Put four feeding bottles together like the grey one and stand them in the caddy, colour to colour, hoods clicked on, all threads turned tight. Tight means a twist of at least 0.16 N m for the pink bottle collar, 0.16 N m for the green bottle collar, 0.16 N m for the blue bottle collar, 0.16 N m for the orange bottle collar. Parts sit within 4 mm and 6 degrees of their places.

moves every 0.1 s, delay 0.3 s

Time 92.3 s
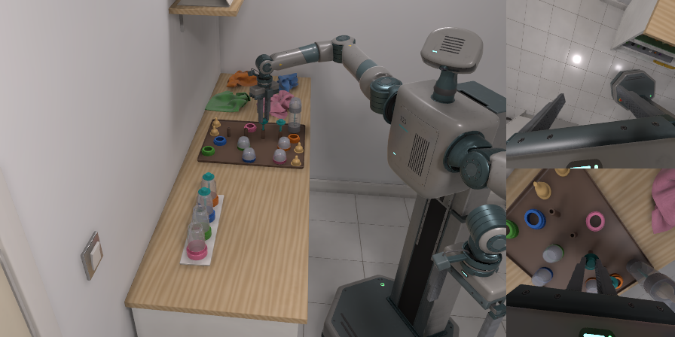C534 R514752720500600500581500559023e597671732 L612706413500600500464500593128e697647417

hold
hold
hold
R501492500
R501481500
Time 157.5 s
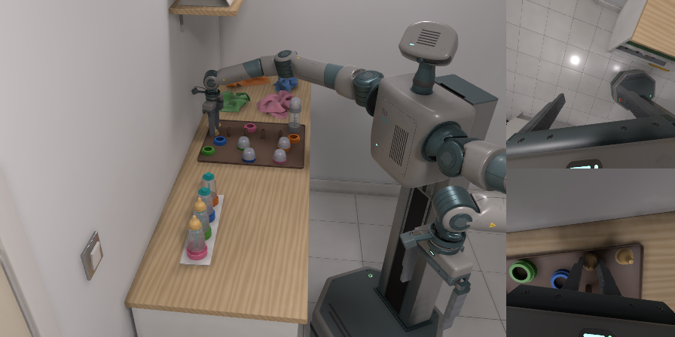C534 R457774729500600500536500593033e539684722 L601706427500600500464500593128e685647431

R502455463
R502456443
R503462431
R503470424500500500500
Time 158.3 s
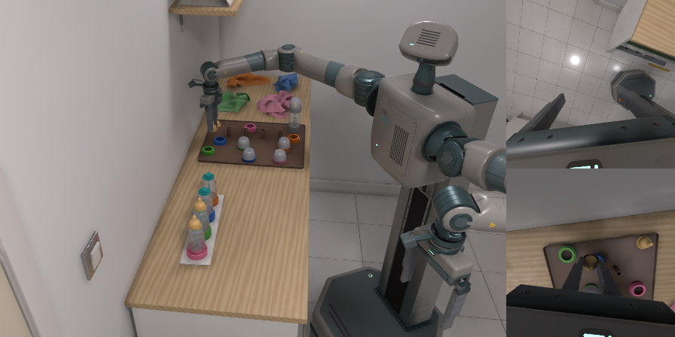C534 R458754702500600501536500593033e540679724 L601706427500600500464500593128e685647431

R503484418
R503485418
R503485419
R502485419
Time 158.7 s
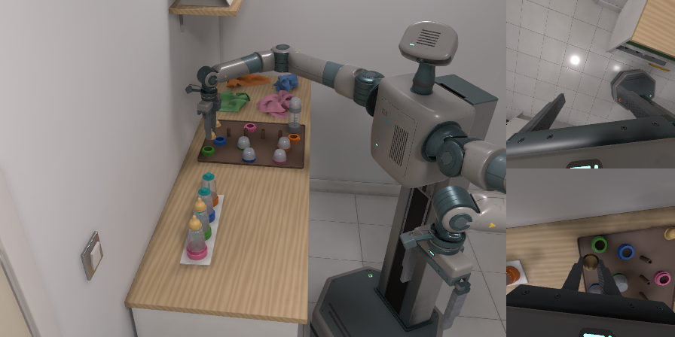C534 R458748675500600501536499593033e533677718 L601706427500600500464500593128e685647431

R503485419
R503485419e467494452
R503485419e469492447
R503485419e469492443
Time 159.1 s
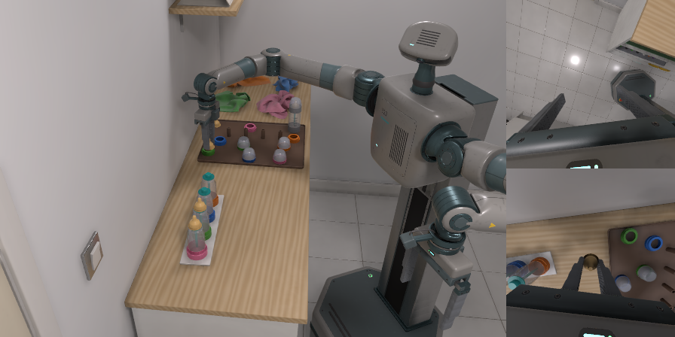C534 R459743646500600501536499593033e523676706 L601706427500600500464500593128e685647431

R502485419e472493441
R503487419
R503488419
R503492420
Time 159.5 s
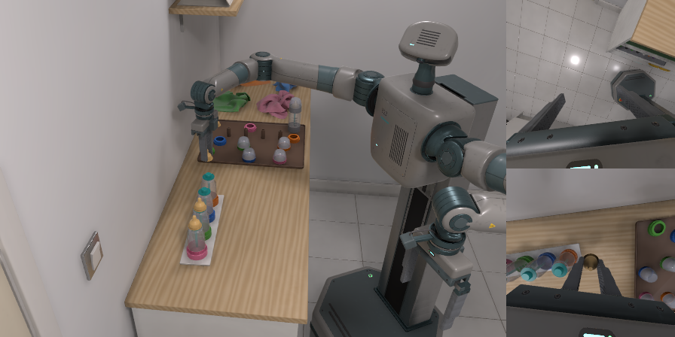C534 R460738618500600501536499593033e512674689 L601706427500600500464500593128e685647431

R502495425
R502501441
R502506461
R501507481
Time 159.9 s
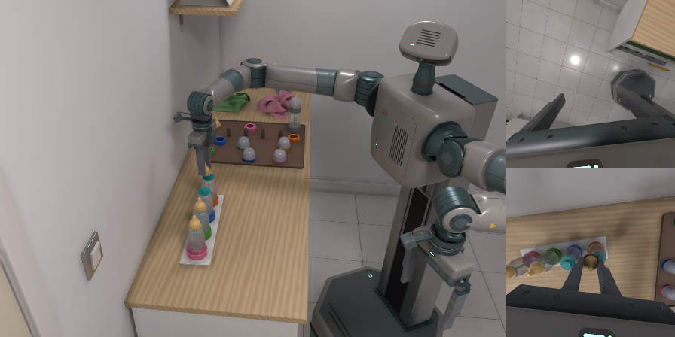C534 R461735590500600501536499593033e504672666 L601706427500600500464500593128e685647431

hold
hold
hold
hold
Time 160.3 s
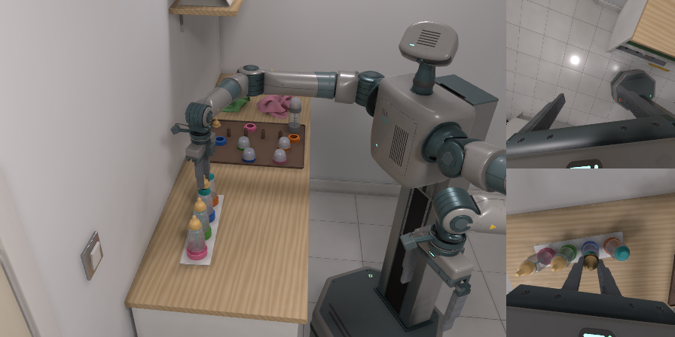C534 R461736576500600501536499593033e501672652 L601706427500600500464500593128e686647431

hold
hold
hold
R500500503
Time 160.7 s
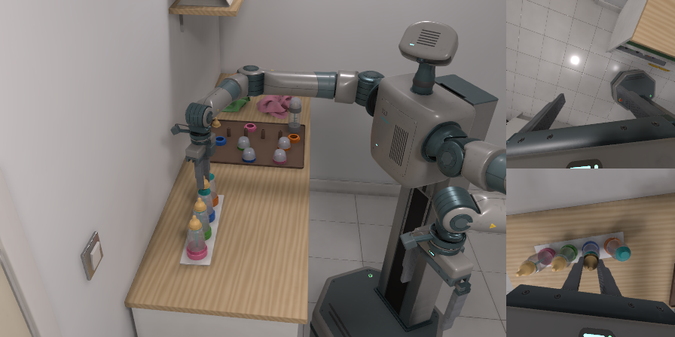C534 R461737576500600500536500593033e501673651 L601706427500600500464500593128e686647431

hold
hold
R501499502
hold
hold
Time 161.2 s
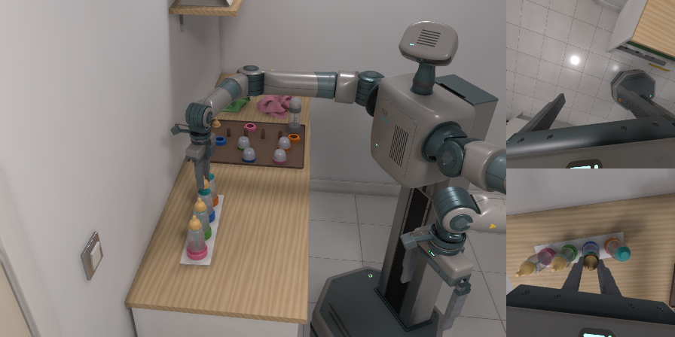C534 R461737576500600500536500593033e501673651 L601706427500600500464500593128e686647431

R501504501
R501510501
R501514501
R501515501
R501512502
R501509502
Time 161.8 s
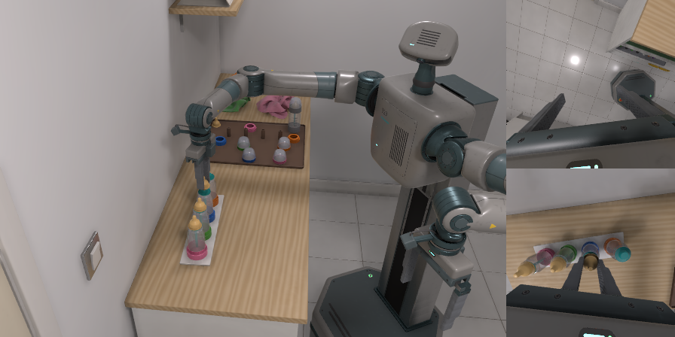C534 R461738576500600500536500593033e501674652 L601706427500600500464500593128e686647431

hold
hold
hold
hold
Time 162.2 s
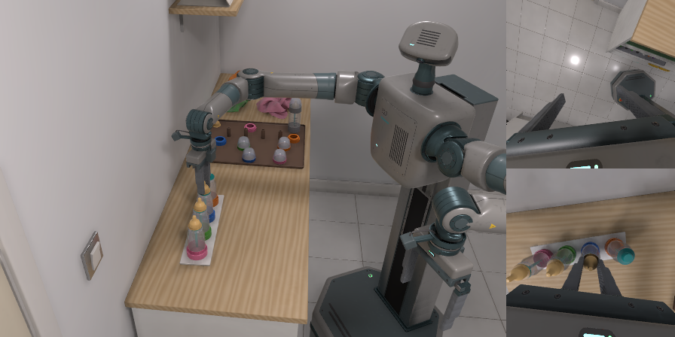C534 R461743576500600500536500593033e501676652 L601706427500600500464500593128e686647431

R501500501500500500518
hold
hold
hold
hold
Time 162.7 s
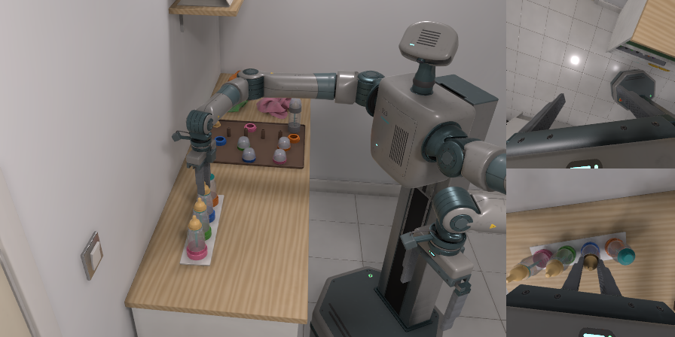C534 R461743576500600500536500593041e501676652 L601706427500600500464500593128e686647431

hold
R500490502
R500479503
R500461512499501500500
R501451525500502500500
R500460547500504500500
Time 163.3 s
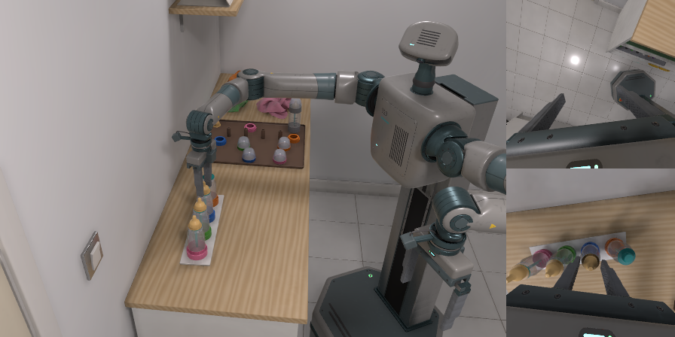C534 R461743576500600500536500593051e501676652 L601706427500600500464500593128e686647431

R501479565500505500500e511488551
R500498578500506500500
R500507581500506500500
R500511581500506499500
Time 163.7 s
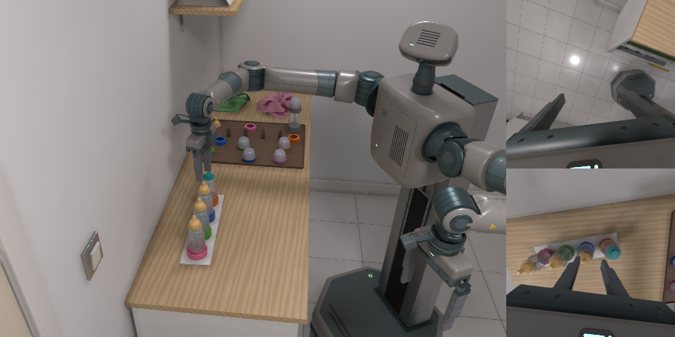C534 R461729583500600500538500593051e502669658 L601706427500600500464500593128e686647431

R500513581500506499500
R500513581500506500500
R500513581500506500500
R500512581500506500500
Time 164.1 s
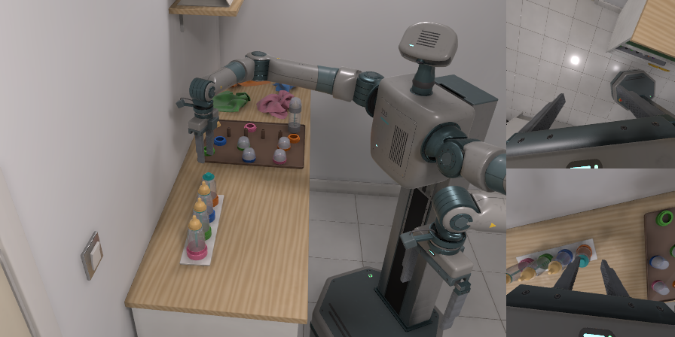C534 R460730610499600500544500590051e508670681 L601706427500600500464500593128e686647431

R500513581500506500500e530505544
R500513581501506500500e531504540
R500513581501506500500e530502536
R500513581501506500500
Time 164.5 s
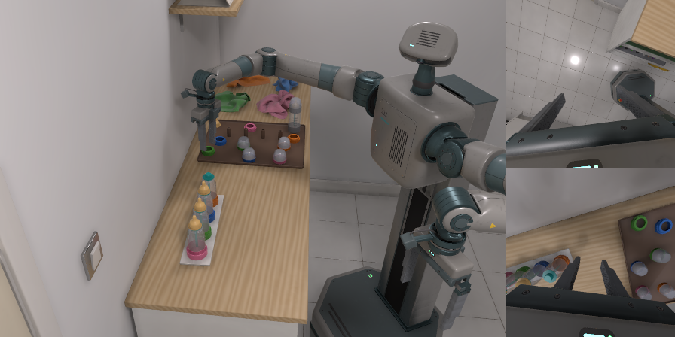C534 R460735638500600499551501586051e519673700 L601706427500600500464500593128e686647431

R500512581500506500500
R500513581500506500500
R500513580500506500500
R500513580501506500500
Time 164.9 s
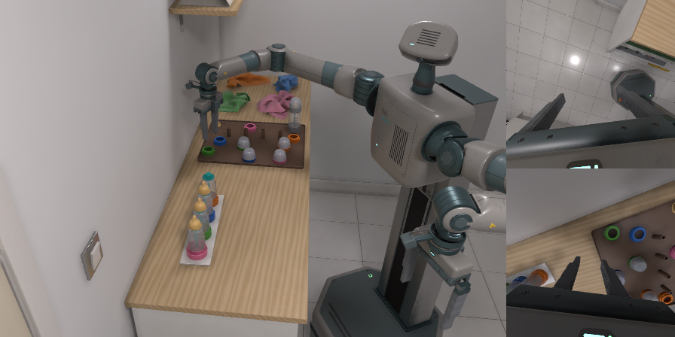C534 R459739665500600500557500582051e530674714 L601706427500600500464500593128e685647431

R500512580501506500500
R500512580501506501500
R500513580501506501500
R500515580501506501500
